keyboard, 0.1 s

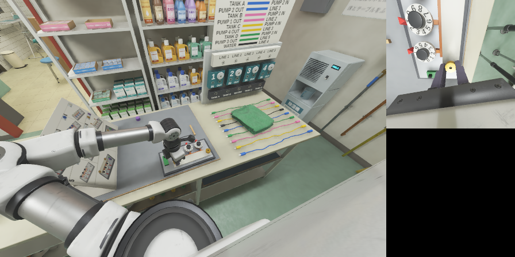R -84 560 309, 0 100 0, 59 0 -81, 23. Base. Camera 629, 0 73 68, 100 0 0

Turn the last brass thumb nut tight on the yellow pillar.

> e11 x10
